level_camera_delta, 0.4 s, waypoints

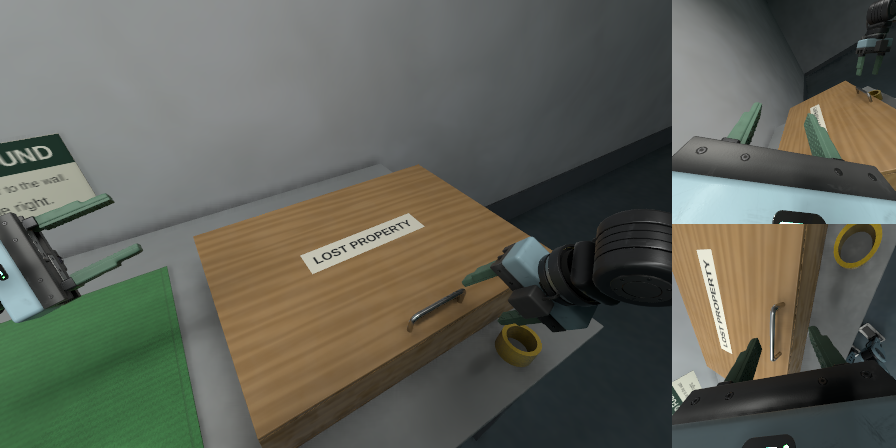R 237 396 292, -26 87 41, 66 48 -58, 67. L -276 253 294, 80 -12 59, 49 70 -52, 61. Base. Head 0 40. Camera 615, 0 64 76, 100 0 0

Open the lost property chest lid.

R458495494503527519494 L500500500 B500500500 E499500
